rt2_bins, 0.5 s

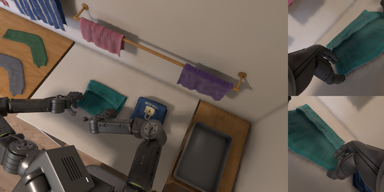R 434 99 844, 4 0 -100, 100 0 4, 39, tips 12 14 105, 18 65 106, 3 66 106, -11 66 102, -23 67 92. L 433 287 845, 4 0 -100, -100 0 -4, 39, tips 12 -13 104, 17 -65 105, 4 -65 105, -11 -66 102, -23 -67 92. Base. Camera 118 -180 1999, 41 12 -90, 44 -90 8

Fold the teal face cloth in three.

0 128 128 119 127 127 128 131 128 128 128 128 128 128 128 128 128 128 128 128 128 128 128 128 128 118 129 126 128 129 128 128 128 128 128 128 128 128 128 128 128 128 128 128 128 128 128 128
